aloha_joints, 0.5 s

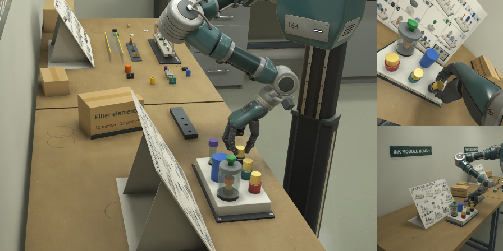R joints 82 8 -131 127 -130 100 -6, 313 -31 87, 1 1 -100, 75 -66 0, 18, tips 15 31 124, 24 64 125, 6 65 125, -10 40 63, -21 40 57. Torso joints 839. Base. Camera 1503 671 803, -72 -54 -43, -61 79 5
[1.424, 0.131, -2.294, 2.213, -2.275, 1.749, -0.113, 0.19, 0.015, 0.031, 0.124, 0.024, 0.064, 0.125, 0.006, 0.065, 0.125, -0.010, 0.040, 0.063, -0.021, 0.040, 0.057, 0.839, 0.000, 0.000, 0.000]

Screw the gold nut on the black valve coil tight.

[1.282, 0.214, -1.993, 1.921, -1.746, 1.816, 0.473, 0.03, 0.017, 0.046, 0.119, 0.023, 0.056, 0.123, 0.006, 0.056, 0.122, -0.010, 0.040, 0.059, -0.021, 0.040, 0.054, 0.839, 0.000, 0.000, 0.000]
